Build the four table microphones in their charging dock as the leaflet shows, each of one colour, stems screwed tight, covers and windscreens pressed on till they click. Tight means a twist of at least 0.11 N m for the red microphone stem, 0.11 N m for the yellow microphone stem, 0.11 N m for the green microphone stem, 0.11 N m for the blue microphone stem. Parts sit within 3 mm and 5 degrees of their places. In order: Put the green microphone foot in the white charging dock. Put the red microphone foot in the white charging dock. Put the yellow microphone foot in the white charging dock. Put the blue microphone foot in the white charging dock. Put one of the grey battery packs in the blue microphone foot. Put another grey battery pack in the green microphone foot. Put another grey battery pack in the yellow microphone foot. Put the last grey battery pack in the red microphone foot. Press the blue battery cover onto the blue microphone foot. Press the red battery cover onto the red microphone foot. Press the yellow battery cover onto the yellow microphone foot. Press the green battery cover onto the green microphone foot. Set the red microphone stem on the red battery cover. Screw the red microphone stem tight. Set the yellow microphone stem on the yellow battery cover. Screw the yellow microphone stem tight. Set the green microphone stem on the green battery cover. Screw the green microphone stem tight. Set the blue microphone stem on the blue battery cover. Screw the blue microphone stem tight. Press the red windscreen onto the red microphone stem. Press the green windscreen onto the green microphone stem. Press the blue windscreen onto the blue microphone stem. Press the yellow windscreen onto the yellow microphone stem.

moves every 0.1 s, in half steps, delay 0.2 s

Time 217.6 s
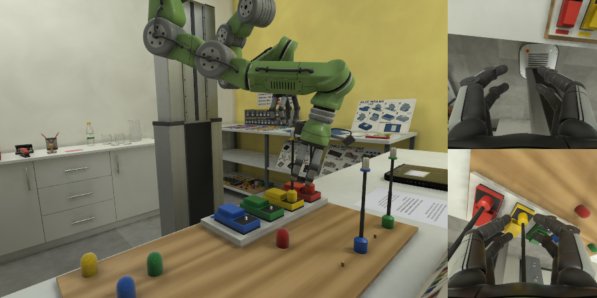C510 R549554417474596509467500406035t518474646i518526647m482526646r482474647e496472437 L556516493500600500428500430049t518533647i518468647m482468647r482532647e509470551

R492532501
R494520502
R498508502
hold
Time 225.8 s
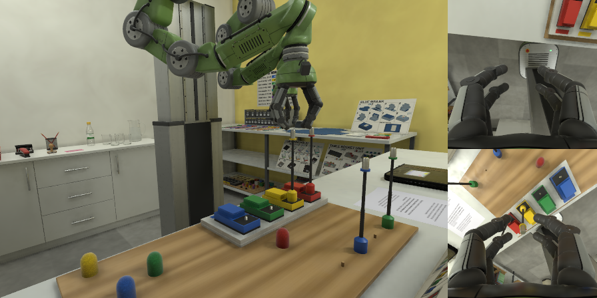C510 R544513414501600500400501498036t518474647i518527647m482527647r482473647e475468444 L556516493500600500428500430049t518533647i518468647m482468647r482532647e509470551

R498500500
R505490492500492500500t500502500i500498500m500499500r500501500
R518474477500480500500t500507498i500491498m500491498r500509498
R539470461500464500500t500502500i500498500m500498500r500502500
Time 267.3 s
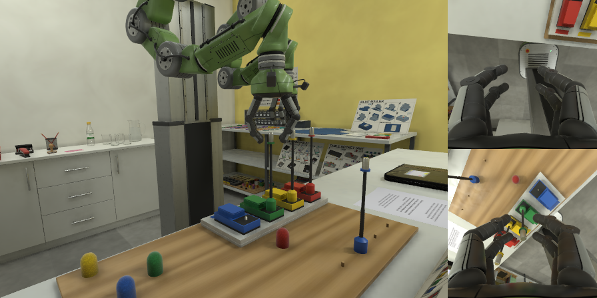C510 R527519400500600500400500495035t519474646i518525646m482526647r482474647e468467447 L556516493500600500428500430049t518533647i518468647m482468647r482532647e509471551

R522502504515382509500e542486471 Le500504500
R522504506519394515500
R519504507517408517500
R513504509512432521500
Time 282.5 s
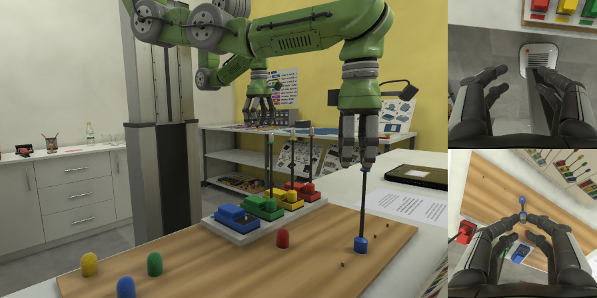C510 R562528373500600500468500405009t519490647i518515647m482513647r482486646e494457410 L531516484500600500428500431049t518533647i518468647m482468647r482532647e484472542

Ri500500499m500495500r500505500
R498500500m500495500r500505500
Rm500496500r500505500
Rt500508497i500488496m500489495r500511495
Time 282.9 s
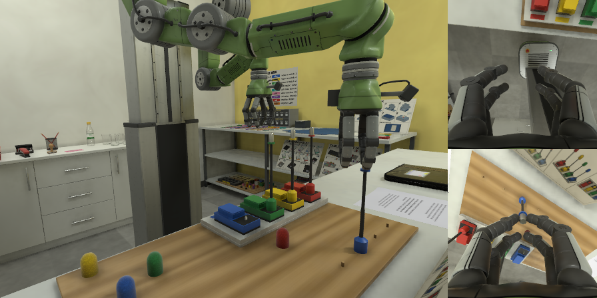C510 R562528373500600500468500405010t519488647i518515647m482507647r482492647e495457410 L531516483500600500428500431049t518533647i518468647m482468647r482532647e484472542

Rt500516492i500476488m500478486r500522487
R498496502t500522488i500468482m500470479r500529480
R498486502
R494472502m500471481
R479452506
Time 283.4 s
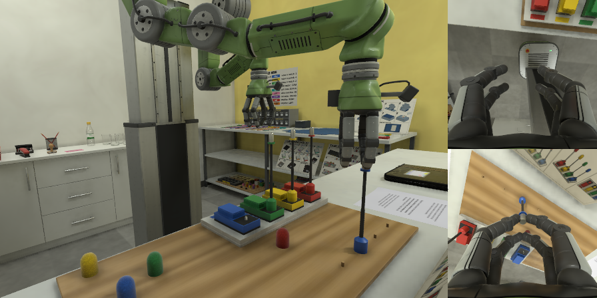C510 R562528373500600500468500405006t519491646i518512646m482505646r482495645e494457410 L531516483500600500428500431049t518533647i518468647m482468647r482532647e484472542

R461434513
R438432521500498500500
R418440528
R401464535502496502500
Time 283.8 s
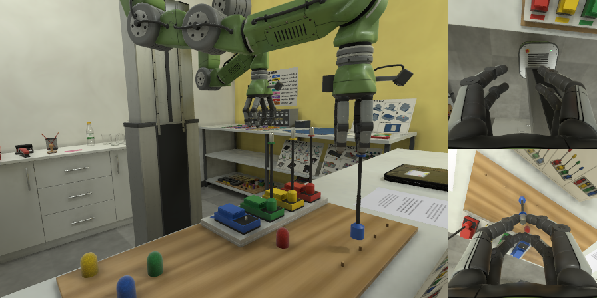C510 R555516375501600499468500405005t519491646i518512646m482505646r482495645e487458414 L531516483500600500428500431049t518533647i518468647m482468647r482532647e484472542

R393486538
R389500540502496504500
R389502540
R391500540502496502500
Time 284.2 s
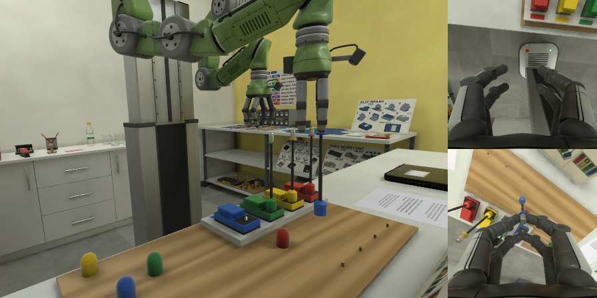C510 R537511382501600499470500405005t519491646i518512646m482505646r482495645e469462423 L531516484500600500428500431049t518533647i518468647m482468647r482532647e484472542

R391500538500496502500
R401500535500496504500e420508546 Le500498502
R416502530
R438510521502498502500
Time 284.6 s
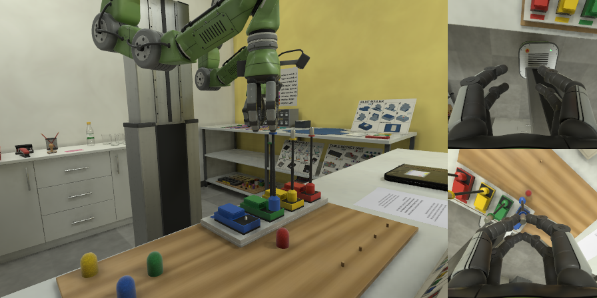C510 R513511391501600499473499404005t519491646i518512646m482505646r482495645e450464434 L531516483500600500428500431049t518533647i518468647m482468647r482532647e484472542

R457518515
R477516508
hold
hold
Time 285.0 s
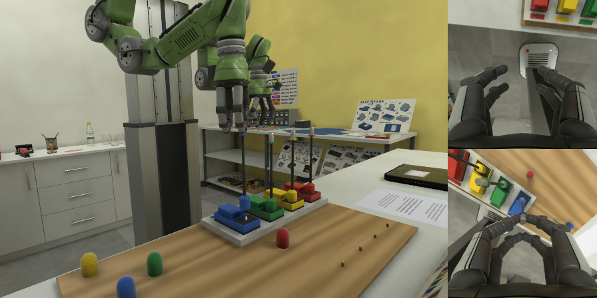C510 R503514394501600500474500403005t519491646i518512646m482505646r482495645e442466439 L531516484500600500428500431049t518533647i518468647m482468647r482532647e484472542

R500500500500500502500
hold
hold
hold
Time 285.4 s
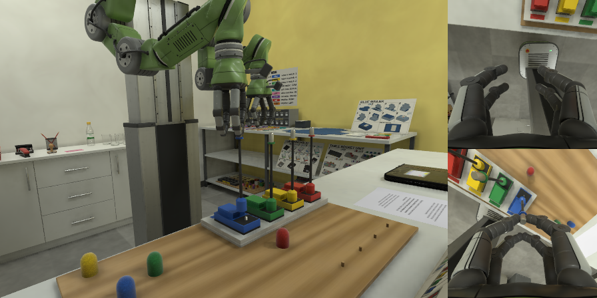C510 R503514394500600500474500403005t519491646i518512646m482505646r482495645e442466439 L531516483500600500428500431049t518533647i518468647m482468647r482532647e484472542

hold
hold
R500498502
hold
hold
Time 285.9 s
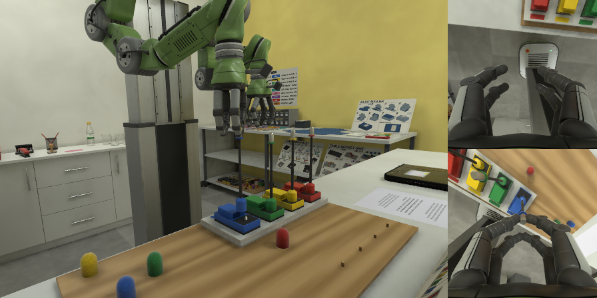C510 R503514394500600500474500403005t519491646i518512646m482505646r482495645e442466439 L531516483500600500428500431049t518533647i518468647m482468647r482532647e484472542

hold
R500504500
R502506500
R502508500
R500506500
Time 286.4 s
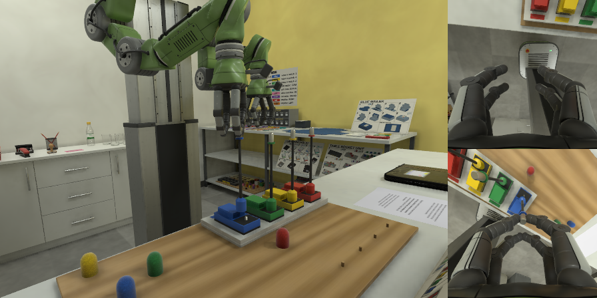C510 R503515394500600500474499403005t519491646i518512646m482505646r482495645e442466439 L531516484500600500428500431049t518533647i518468647m482468647r482532647e484472542

R500504502
R500502502
hold
R498500500
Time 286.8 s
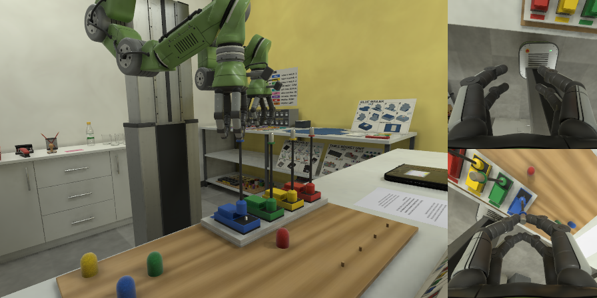C510 R504516394500600500474500403005t519491646i518512646m482505646r482495645e442466439 L531516483500600500428500431049t518533647i518468647m482468647r482532647e484472542

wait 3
R500502500
R498504500
R498506500
R498510500
R498512500
R498514500
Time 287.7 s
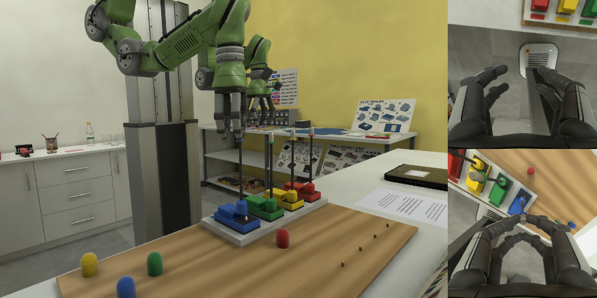C510 R504516394500600499474499403005t519491645i518512646m482505646r482495645e442467439 L531516484500600500428500431049t518533647i518468647m482468647r482532647e484472542

R498516500
hold
hold
hold
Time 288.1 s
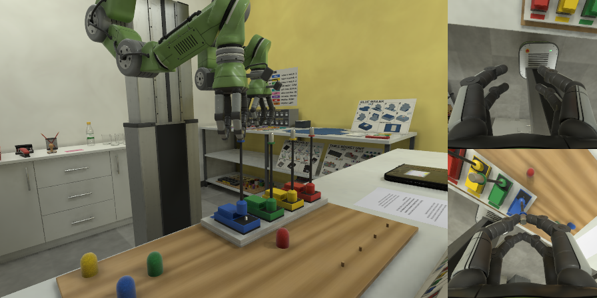C510 R504516394501600499474499403005t519491645i518512645m482505646r482495645e442467439 L531516484500600500428500431049t518533647i518468647m482468647r482532647e484472542

R496510502
R496504504
R496502502
R496500502
R498500500
hold
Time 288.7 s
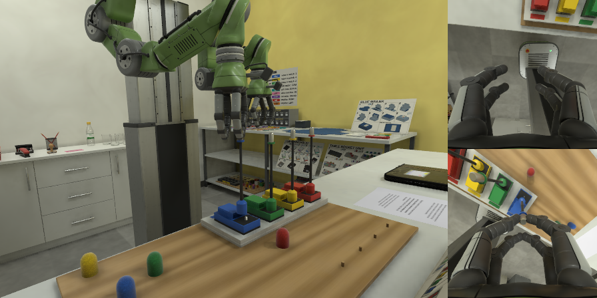C510 R504516394500600499474499403005t519491645i518512645m482505646r482495645e442467439 L531516484500600500428500431049t518533647i518468647m482468647r482532647e484472542

hold
hold
hold
R498500500
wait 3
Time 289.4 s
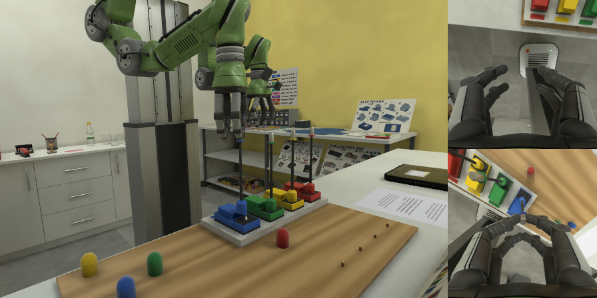C510 R504516394500600499474499403005t519491645i518512645m482505646r482495645e442467439 L531516484500600500428500431049t518533647i518468647m482468647r482532647e484472542

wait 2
R500502500
hold
R498504500
R498506500
R498510500
R498512500
R498514500
R498516500
R496516502
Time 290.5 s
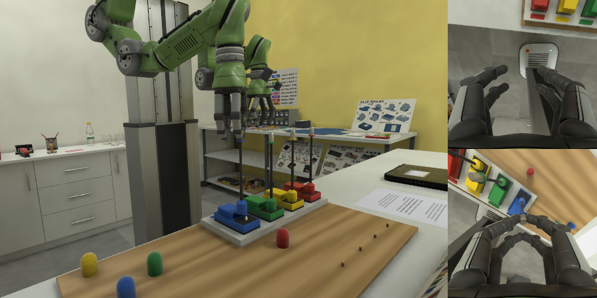C510 R504516394501600499474499403005t519491645i518512645m482505646r482495645e442467439 L531516484500600500428500431049t518533647i518468647m482468647r482532647e484472542

hold
hold
hold
R496510502
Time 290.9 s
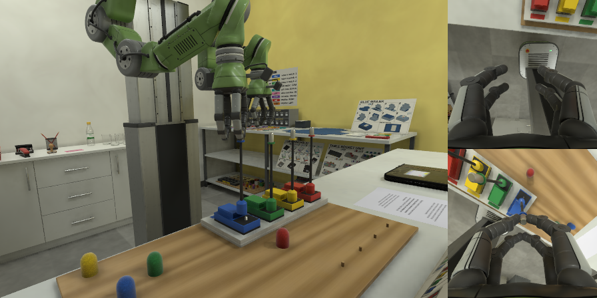C510 R504516394501600499474499403005t519491645i518512645m482505646r482495645e442467439 L531516484500600500428500431049t518533647i518468647m482468647r482532647e484472542

R496506502
R496502502
R498500500
R498500500
hold
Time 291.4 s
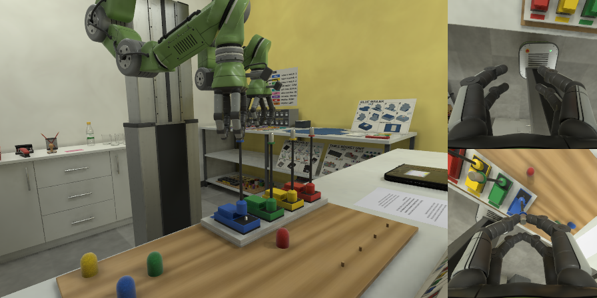C510 R504516394500600499474499403005t519491645i518512645m482505646r482495645e442467439 L531516484500600500428500431049t518533647i518468647m482468647r482532647e484472542

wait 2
R500500500t499520490i501469482
Ri501469482
R500500498i501469483
hold
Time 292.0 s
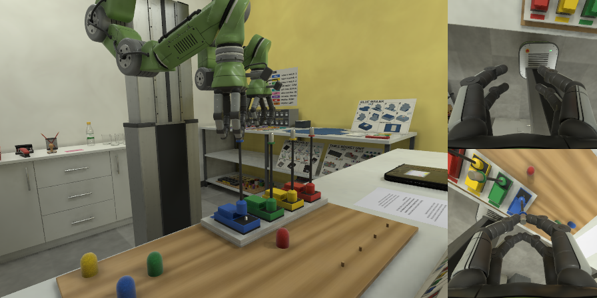C510 R503516394500600500474500403005t519491646i518512645m482505646r482495645e442467439 L531516484500600500428500431049t518533647i518468647m482468647r482532647e484472542

hold
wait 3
R500500498
hold
hold
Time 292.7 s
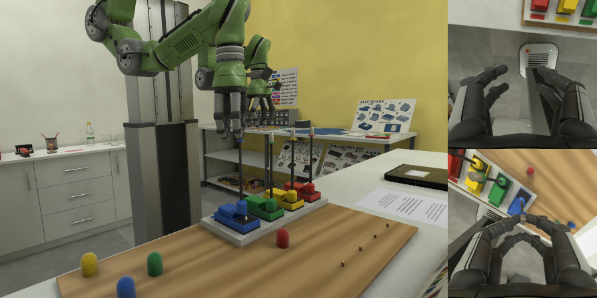C510 R504516394500600500474500403005t518491646i518512646m482505646r482495645e442466438 L531516484500600500428500431049t518533647i518468647m482468647r482532647e484472542

hold
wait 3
R500500498
hold
hold
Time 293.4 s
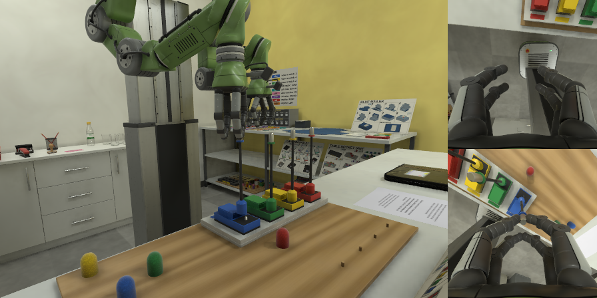C510 R504516394500600500474500403005t518491646i518512646m482505646r482495645e443466438 L531516484500600500428500431049t518533647i518468647m482468647r482532647e484472542

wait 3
R500502500
R500502498
R500504498
R498506500
R498508500
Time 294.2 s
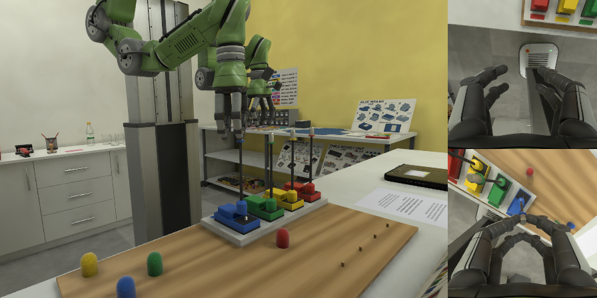C510 R504516393500600500474500403005t518491646i518512646m482505646r482495645e443467438 L531516484500600500428500431049t518533647i518468647m482468647r482532647e484472542

R498512500
R498514500
R498514502
R498514502
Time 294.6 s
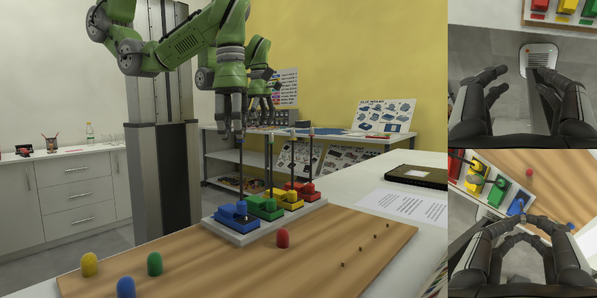C510 R504516393501600499474499403005t518491645i518512646m482505646r482495645e443467438 L531516484500600500428500431049t518533647i518468647m482468647r482532647e484472542

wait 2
R496512502
R496508502
R496506502
R496504500
hold
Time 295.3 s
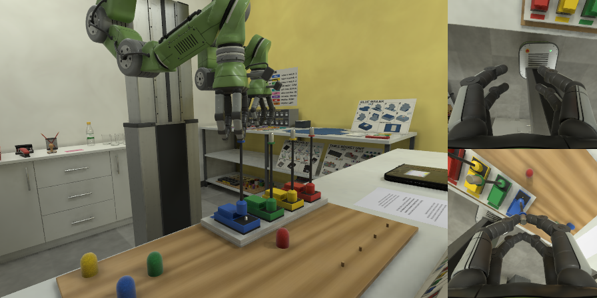C510 R504516393501600499474499403005t518491645i518512646m482505646r482495645e443467438 L531516484500600500428500431049t518533647i518468647m482468647r482532647e484472542

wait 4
R498504502i499469482
hold
hold
hold
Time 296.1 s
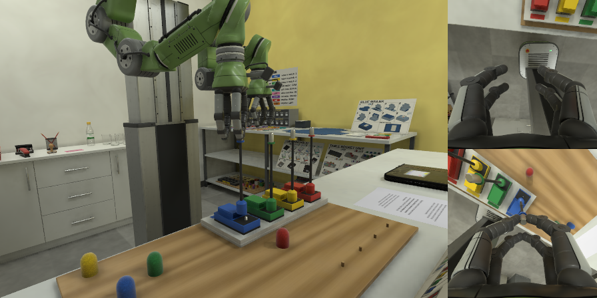C510 R504516393500600499474499403005t518491646i518512646m482505646r482495645e443467438 L531516484500600500428500431049t518533647i518468647m482468647r482532647e484472542

Rt501520490i499469482
Ri499469482
Ri499469482
Ri499469482
Rt499520490i499469482
Ri499469482
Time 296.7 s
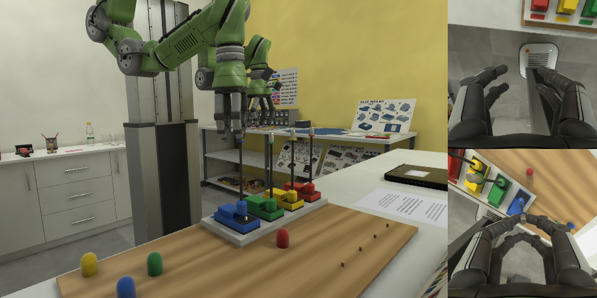C510 R504516393500600499474499403005t519491646i518512646m482505646r482495645e443467438 L531516484500600500428500431049t518533647i518468647m482468647r482532647e484472542

R498506500i499469482
R498508500t500520490i499469482
R498510500i499469482
R498512500i499469482
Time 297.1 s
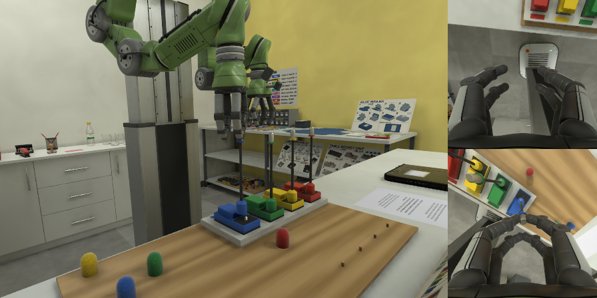C510 R504516393501600499474499403005t519491646i518512646m482505646r482495645e443467438 L531516484500600500428500431049t518533647i518468647m482468647r482532647e484472542

R498514502i499469482
R498516502i499469482
R498518502i499469482
Ri499469483
Ri499469483
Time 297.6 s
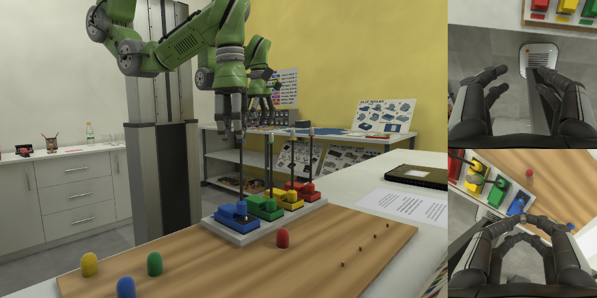C510 R504516393501600499474499403005t519491646i518512645m482505646r482495645e443467438 L531516484500600500428500431049t518533647i518468647m482468647r482532647e484472542

Ri499469483
Ri499469483
Ri499469483
R494512502i499469483
R494508502i499469483
R496506500i499469483
R498506500i499469483
Ri499469483
